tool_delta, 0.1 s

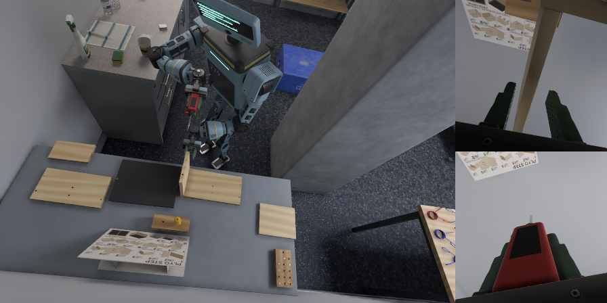R -42 869 725, -10 0 -100, 100 -2 -10, 42. L -51 1189 600, -11 -18 -98, 99 1 -11, 40. Base. Camera 2058, 13 87 48, 99 -15 0

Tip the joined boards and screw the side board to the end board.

R523485489508498511490 L485518484 B500500500
